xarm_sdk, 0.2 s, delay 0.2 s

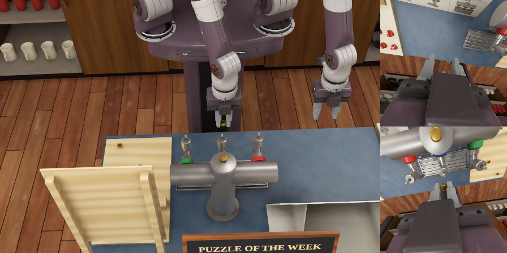R 370 15 318, 0 -2 -100, 0 -100 2, 18. L 352 316 317, -1 0 -100, -1 -100 0, 44. Base. Camera 1235 -33 1326, -64 -4 -76, 0 100 -5
right.set_servo_cartesian([370.2, 14.8, 317.6, 179.0, 0.2, 0.2])
right.set_gripper_position(166)
left.set_servo_cartesian([352.4, 315.7, 317.2, -179.9, 0.4, -0.7])
left.set_gripper_position(395)
base.move(0.0, 0.0, 0.0)

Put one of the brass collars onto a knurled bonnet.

right.set_servo_cartesian([383.0, 103.5, 315.4, 179.6, 0.2, 0.3])
right.set_gripper_position(2)
left.set_servo_cartesian([352.5, 315.8, 317.1, -179.9, 0.4, -0.7])
base.move(0.0, 0.1, 0.0)
